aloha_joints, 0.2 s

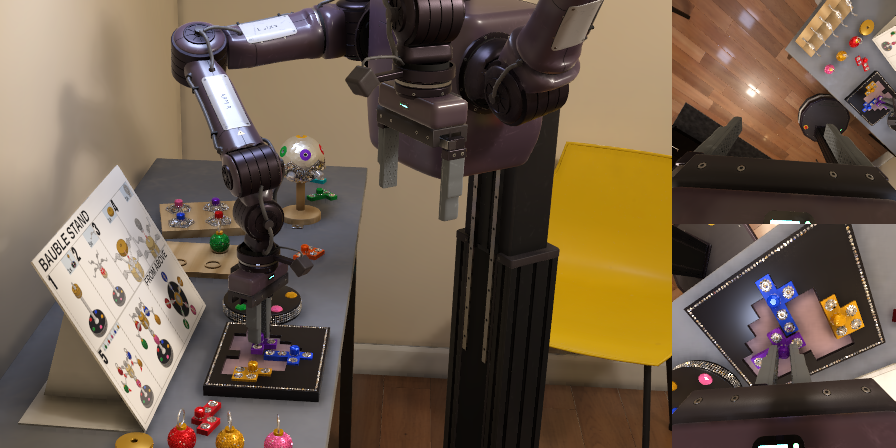R joints 86 12 -115 97 -65 -7 -126, 391 -14 46, 0 0 -100, 87 50 0, 14. L joints -11 142 7 86 -84 52 98, 433 464 455, 0 0 -100, 0 -100 0, 110. Torso joints 784. Base. Camera 1148 1446 899, -49 -79 -37, -86 52 2
[-0.190, 2.484, 0.119, 1.502, -1.469, 0.900, 1.703, 1.00, 1.498, 0.218, -2.008, 1.698, -1.128, -0.129, -2.197, 0.13, 0.784, 0.000, 0.000, 0.000]

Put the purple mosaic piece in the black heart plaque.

[-0.190, 2.484, 0.120, 1.502, -1.469, 0.900, 1.703, 1.00, 1.490, 0.214, -2.014, 1.687, -1.119, -0.134, -2.203, 0.00, 0.784, 0.000, 0.000, 0.000]
